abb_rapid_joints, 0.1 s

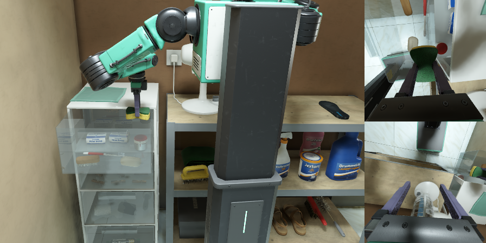R joints 96 33 -80 97 -84 102 -116, 386 -49 1126, 0 0 -100, 0 100 0, 80. L joints -5 59 -16 123 51 -89 -59, 374 303 887, 5 -1 -100, 99 -9 5, 38. Torso joints 841. Camera -829 288 1350, 91 -13 -39, -13 -99 3
T_ROB_R: MoveAbsJ [95.8,33.4,-80.1,96.8,-83.5,102.3,-115.5], vmax, fine, tool0;
T_ROB_R: g_MoveTo 80.0;
T_ROB_L: MoveAbsJ [-5.0,58.9,-15.9,123.5,51.4,-88.7,-58.9], vmax, fine, tool0;
T_ROB_L: g_MoveTo 37.6;
Set_torso [841.5];

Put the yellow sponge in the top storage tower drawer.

T_ROB_R: MoveAbsJ [95.8,33.3,-80.1,96.7,-83.6,102.3,-115.6], vmax, fine, tool0;
T_ROB_L: MoveAbsJ [-5.1,55.0,-22.4,116.2,44.6,-81.0,-61.1], vmax, fine, tool0;
T_ROB_L: g_MoveTo 35.0;
